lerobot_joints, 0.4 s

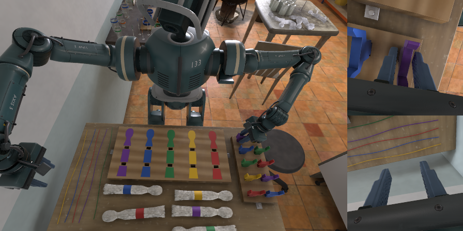R joints -42 137 30 73 -51 82 -82, 515 -405 221, -1 0 -100, 100 0 -1, 46. L joints 66 99 -86 134 -83 63 -60, 265 316 29, 0 -34 -94, -100 -1 1, 25. Torso joints 403. Base. Camera 650 -20 771, -56 0 -83, -3 100 2
{"right_j1.pos": -42.0, "right_j2.pos": 136.9, "right_j3.pos": 30.0, "right_j4.pos": 72.6, "right_j5.pos": -51.4, "right_j6.pos": 81.9, "right_j7.pos": -81.9, "right_grip.pos": 42, "left_j1.pos": 66.3, "left_j2.pos": 99.4, "left_j3.pos": -86.0, "left_j4.pos": 133.6, "left_j5.pos": -82.9, "left_j6.pos": 62.8, "left_j7.pos": -60.5, "left_grip.pos": 22, "t1.pos": 403.2, "forward.pos": 0.0, "left.pos": 0.0, "turn_left.pos": 0.0}

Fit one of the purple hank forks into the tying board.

{"right_j1.pos": -42.0, "right_j2.pos": 136.9, "right_j3.pos": 29.9, "right_j4.pos": 72.6, "right_j5.pos": -51.4, "right_j6.pos": 81.9, "right_j7.pos": -81.9, "right_grip.pos": 42, "left_j1.pos": 66.4, "left_j2.pos": 99.4, "left_j3.pos": -85.7, "left_j4.pos": 133.6, "left_j5.pos": -82.6, "left_j6.pos": 63.2, "left_j7.pos": -60.5, "left_grip.pos": 0, "t1.pos": 403.2, "forward.pos": -0.1, "left.pos": 0.1, "turn_left.pos": 0.0}
